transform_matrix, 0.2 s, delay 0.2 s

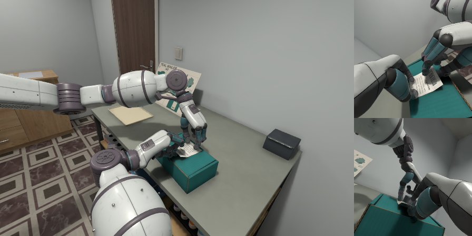R 690 -33 110, 79 -9 -60, 57 -22 79, 9, tips 21 37 154, 23 78 155, 8 54 93. L 769 -34 102, 1 -1 -100, -2 100 -1, 13, tips 18 -35 154, 23 -83 155, 9 -54 93. Base. Camera 346 -378 509, 61 63 -48, 74 -67 5
right matrix: 0.204 0.572 0.794 0.690 0.971 -0.222 -0.089 -0.033 0.125 0.789 -0.601 0.110; gripper: 0.009; thumb: 0.021 0.037 0.154; index: 0.023 0.078 0.155; middle: 0.008 0.054 0.093
left matrix: -1.000 -0.022 0.015 0.769 -0.022 1.000 -0.012 -0.034 -0.015 -0.012 -1.000 0.102; gripper: 0.013; thumb: 0.018 -0.035 0.154; index: 0.023 -0.083 0.155; middle: 0.009 -0.054 0.093
base: 0.000 0.000 0.000

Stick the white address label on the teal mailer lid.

right matrix: 0.204 0.573 0.794 0.691 0.971 -0.222 -0.089 -0.032 0.125 0.789 -0.601 0.109; gripper: 0.012; thumb: 0.022 0.035 0.155
left matrix: -1.000 -0.022 0.007 0.766 -0.022 1.000 -0.014 -0.033 -0.007 -0.015 -1.000 0.095; gripper: 0.014; thumb: 0.024 -0.033 0.154; index: 0.023 -0.080 0.154
